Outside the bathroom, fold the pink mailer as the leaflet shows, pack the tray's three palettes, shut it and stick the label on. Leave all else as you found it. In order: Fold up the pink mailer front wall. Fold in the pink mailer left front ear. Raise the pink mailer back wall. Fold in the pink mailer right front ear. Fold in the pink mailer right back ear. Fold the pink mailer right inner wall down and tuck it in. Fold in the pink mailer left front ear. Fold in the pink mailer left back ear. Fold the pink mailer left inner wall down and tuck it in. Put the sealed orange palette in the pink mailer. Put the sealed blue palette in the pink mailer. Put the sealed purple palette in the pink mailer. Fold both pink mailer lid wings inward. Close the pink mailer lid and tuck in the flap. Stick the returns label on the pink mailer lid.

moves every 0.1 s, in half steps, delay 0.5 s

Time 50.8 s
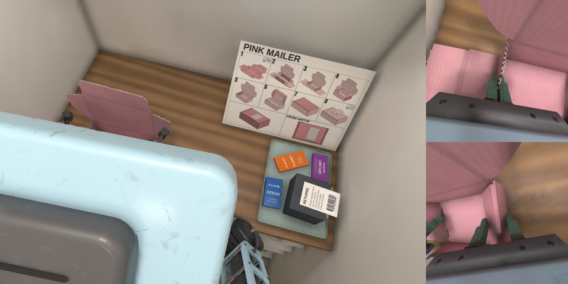C564 R460724337484592535596523482039e527689270 L410730356512587548597501474002e377696258

R510510512514510475500
R514510518517510472500
R514506518519508480500e491492508
R511502516519504490490
R510500510512500498490
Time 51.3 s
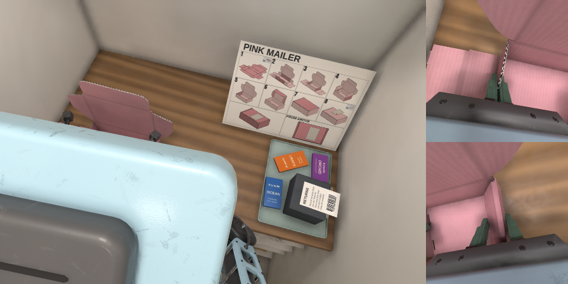C564 R461726338504591542597506477036e522687271 L410730356512587548596501473002e377697258

R509500502504498501490
R508502500500500500490
R504502499500500498490
R502504502499502496490
R502504502497504494490
